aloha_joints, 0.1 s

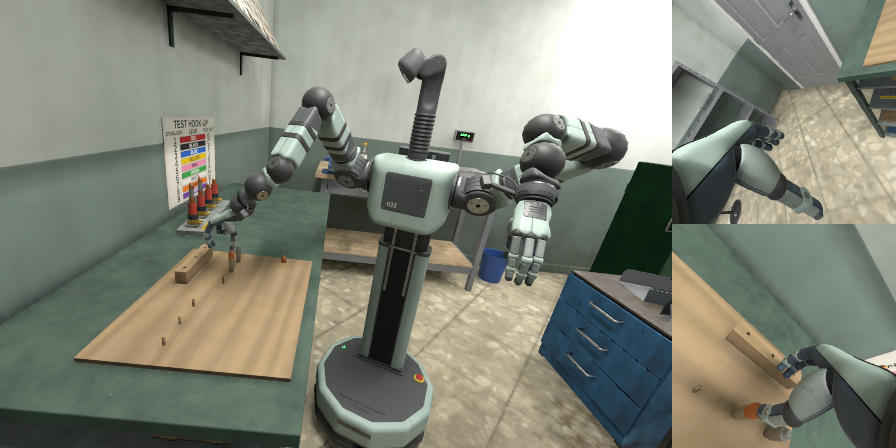R joints 139 8 -4 104 38 -14 51, 498 -405 87, 1 0 -100, 24 -97 0, 47, tips 12 9 104, 20 68 105, 5 69 105, -8 34 55. L joints 152 49 50 110 65 -8 -33, 504 268 243, 0 0 -100, -100 0 0, 81, tips 13 10 103, 18 -89 104, 3 -89 105, -11 -90 102. Torso joints 706. Base. Camera 1077 158 455, -87 -35 -34, -41 91 11
[2.644, 0.855, 0.881, 1.919, 1.142, -0.140, -0.572, 1.00, 0.013, 0.010, 0.103, 0.018, -0.089, 0.104, 0.003, -0.089, 0.105, -0.011, -0.090, 0.102, 2.423, 0.138, -0.078, 1.813, 0.657, -0.241, 0.897, 0.58, 0.012, 0.009, 0.104, 0.020, 0.068, 0.105, 0.005, 0.069, 0.105, -0.008, 0.034, 0.055, 0.706, 0.000, 0.000, 0.000]

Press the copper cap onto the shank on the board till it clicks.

[2.639, 0.849, 0.881, 1.912, 1.140, -0.141, -0.573, 1.00, 0.013, 0.010, 0.103, 0.018, -0.089, 0.104, 0.003, -0.089, 0.105, -0.011, -0.090, 0.102, 2.388, 0.137, -0.076, 1.798, 0.656, -0.234, 0.904, 0.57, 0.012, 0.010, 0.105, 0.020, 0.069, 0.105, 0.005, 0.069, 0.105, -0.008, 0.034, 0.055, 0.706, 0.000, 0.000, 0.000]
